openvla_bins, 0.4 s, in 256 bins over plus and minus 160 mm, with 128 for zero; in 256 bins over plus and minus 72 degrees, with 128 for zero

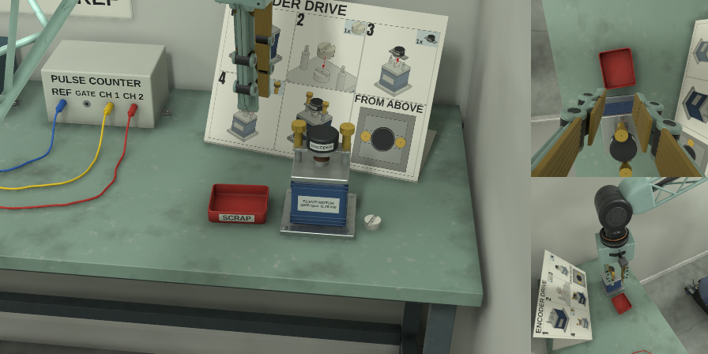R -18 -140 1408, 0 83 56, 36 -52 78, 40. Base. Camera 909, 0 -83 -56

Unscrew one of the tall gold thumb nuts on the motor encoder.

128 128 128 128 128 128 58 129 72 128
